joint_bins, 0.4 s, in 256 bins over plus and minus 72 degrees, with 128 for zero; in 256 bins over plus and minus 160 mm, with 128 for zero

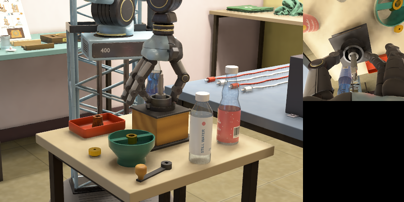R joints 48 58 73 107 116 -67 -41, 700 0 947, 2 -3 -100, 0 -100 3, 57, tips 0 -41 175, 30 99 175, 0 39 178, -30 99 175. Torso joints 495. Camera 2004 -420 1318, -92 28 -27, 28 96 1

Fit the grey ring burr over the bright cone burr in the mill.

128 128 127 128 127 129 128 71 128 128 128 128 128 128 128 128 128 128 128 128 128
